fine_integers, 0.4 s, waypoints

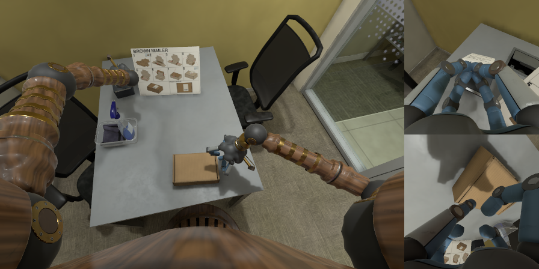R 432 -92 144, 3 37 -93, 7 92 37, 15, tips 0 0 179, 34 0 132, 0 34 132, -34 0 133. L 947 527 197, 61 61 -50, 75 -25 61, 0, tips 0 9 178, 11 0 179, 0 -11 178, -11 0 179. Base. Head 0 62. Camera 103 0 1005, 47 0 -88, 0 -100 0
43188,-9181,14410,1196,30692,5959,1495,0,-43,17923,3417,-12,13226,9,3412,13186,-3388,-17,13253,94740,52716,19676,19258,19246,15670,9,0,918,17776,1086,7,17890,26,-1051,17797,-1091,-36,17868,0,0,0,17,10745

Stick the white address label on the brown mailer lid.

43146,-9178,14424,1195,30688,5950,1472,0,-69,17938,3425,-11,13217,14,3402,13194,-3445,-93,13220,94498,52615,21075,19266,19260,15648,0,0,-509,16896,-1222,55,16385,8,815,16612,810,263,16667,4,-3,-1,20,10746
